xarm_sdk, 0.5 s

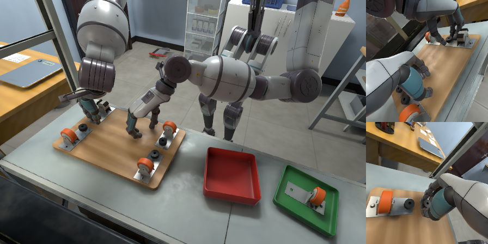R 825 -165 752, 0 0 -100, -16 -99 0, 27, tips 21 35 153, 34 82 155, 9 82 155. L 731 17 747, 1 -1 -100, -98 20 -1, 38, tips 21 -30 152, 33 -88 154, 9 -89 154. Base. Camera 1033 414 1253, -58 -43 -69, -65 76 7
right.set_servo_cartesian([824.5, -164.6, 752.4, -179.8, 0.2, -9.2])
right.set_gripper_position(190)
right.move_thumb(21.3, 34.8, 153.2)
right.move_index(33.6, 81.7, 155.0)
right.move_middle(8.9, 81.8, 154.8)
left.set_servo_cartesian([730.9, 16.5, 746.7, -179.6, -0.4, -101.7])
left.set_gripper_position(270)
left.move_thumb(21.3, -30.4, 151.8)
left.move_index(33.0, -88.2, 154.0)
left.move_middle(8.8, -89.1, 153.9)
base.move(0.0, 0.0, 0.0)

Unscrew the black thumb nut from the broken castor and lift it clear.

right.set_servo_cartesian([825.7, -164.5, 750.8, -179.8, 0.1, -7.2])
right.set_gripper_position(14)
right.move_thumb(24.8, 67.7, 141.9)
right.move_index(31.4, 63.0, 149.6)
right.move_middle(7.9, 65.9, 148.2)
left.set_servo_cartesian([730.2, 17.7, 736.1, -179.7, -0.1, -101.6])
left.set_gripper_position(331)
left.move_thumb(21.4, -24.8, 152.9)
left.move_index(33.2, -91.9, 154.8)
left.move_middle(8.8, -92.1, 153.9)
base.move(0.2, -0.2, 0.0)
